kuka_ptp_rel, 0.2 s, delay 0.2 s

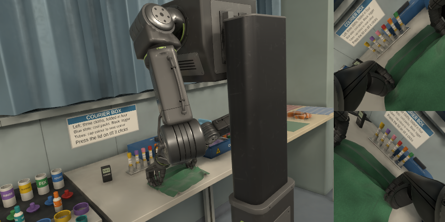R joints -9 30 -59 104 -33 -59 78, 274 -89 12, 3 1 -100, 100 0 3, 0, tips 15 37 101, 17 50 105, 3 50 105, -11 46 102, -23 47 92. L joints -29 11 -29 104 -33 -42 46, 276 94 12, 3 -1 -100, -100 3 -3, 0, tips 12 -37 103, 18 -45 104, 3 -45 104, -11 -42 103, -23 -43 92. Torso joints 912. Base. Camera -464 632 473, 76 -63 -19, -65 -75 -10

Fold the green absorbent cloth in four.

R: PTP_REL {A1 0.00, A2 -0.02, A3 0.01, A4 -0.05, A5 -0.01, A6 0.03, A7 0.01}
R: GRIP(0.2)
L: SET_index({index_x 0.1, index_y 1.0, index_z -0.4})
L: SET_middle({middle_x 0.1, middle_y -0.7, middle_z -0.2})
L: SET_ring({ring_x 0.0, ring_y -3.4, ring_z 0.1})
L: SET_little({little_x -1.0, little_y -1.3, little_z 0.1})
